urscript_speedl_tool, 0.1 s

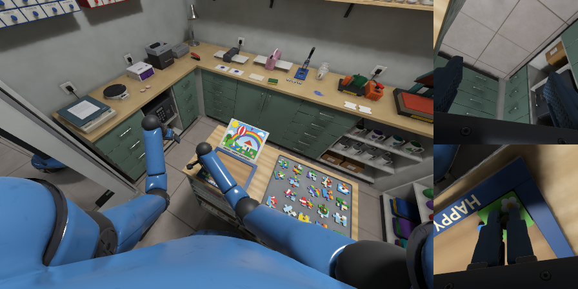R -59 783 379, 0 100 0, -60 1 80, 10. L -270 654 515, 4 94 34, -99 0 12, 94. Base. Camera 822, 0 81 59, 100 0 0

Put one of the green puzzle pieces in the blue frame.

speedl(in_tool([-0.002, 0.003, 0.002, 0.00, 0.01, 0.09]), a=5) # right
rq_move(173) # right
speedl(in_tool([0.000, 0.000, 0.000, 0.00, 0.00, 0.00]), a=5) # left
rq_move(0) # left
set_base([0.000, 0.000, 0.00])
